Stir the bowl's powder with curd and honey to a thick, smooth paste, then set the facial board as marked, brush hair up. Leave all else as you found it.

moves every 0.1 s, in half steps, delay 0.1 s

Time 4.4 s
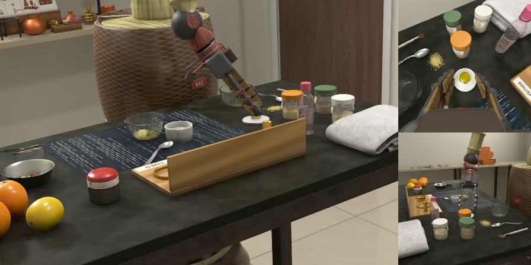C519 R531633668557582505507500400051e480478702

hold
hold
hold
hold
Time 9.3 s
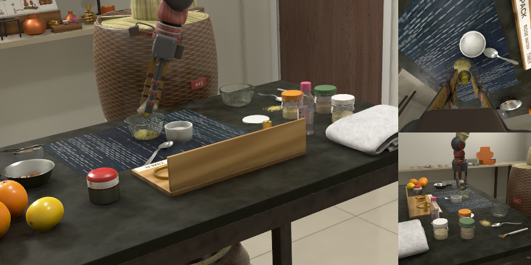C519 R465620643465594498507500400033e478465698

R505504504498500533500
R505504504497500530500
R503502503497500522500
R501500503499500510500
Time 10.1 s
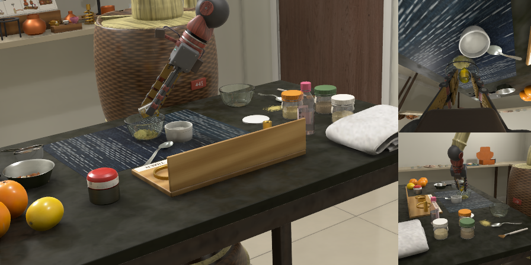C519 R467622644441581496507500400033e489474695

hold
hold
hold
hold
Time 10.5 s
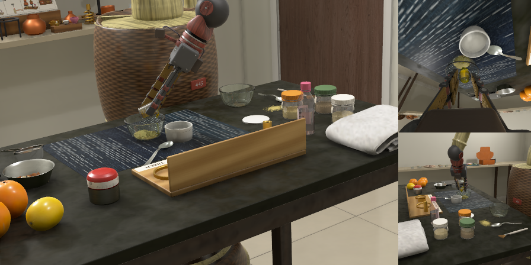C519 R467622644441581496507500400033e489474695

hold
hold
hold
hold
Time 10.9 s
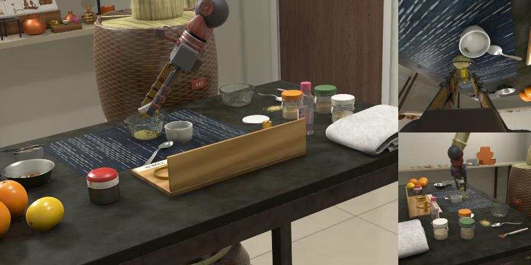C519 R467622644441581496507500400033e489474695

hold
hold
hold
hold
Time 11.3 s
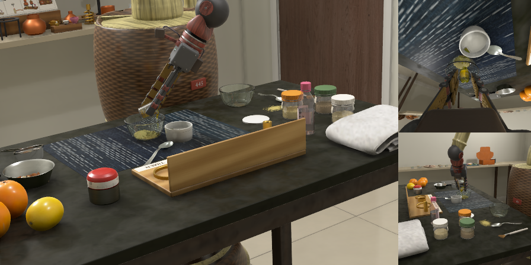C519 R467622644441581496507500400033e489474695

hold
hold
hold
hold
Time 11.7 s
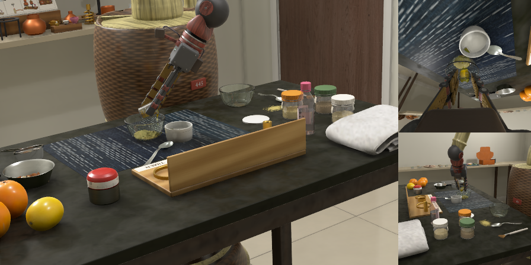C519 R467622644441581496507500400033e489474695

hold
hold
R497494501499500489500
R495494503502500473500
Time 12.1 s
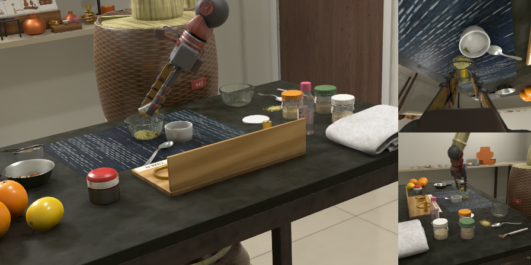C519 R467622644441581496507500400033e489474695

R493492502502500461500
R491492501503500459500
R493492502503500459500
R496492501503500459500
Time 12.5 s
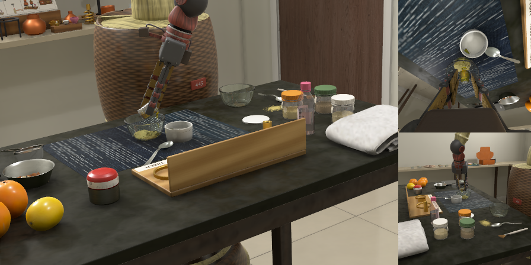C519 R465621644464593497507500400033e477465698

R496494501503500459500
R494494500503500459500
R496494501501500471500
R497494501500500485500
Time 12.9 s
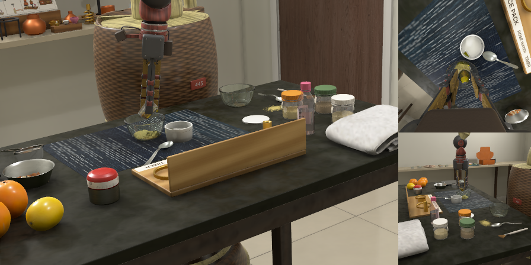C519 R465621643489599499507500400033e468461697

hold
hold
hold
hold
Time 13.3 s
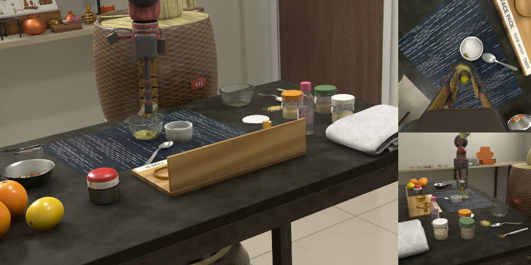C519 R465620643495600500507500400033e466460696

hold
R499498504
hold
hold
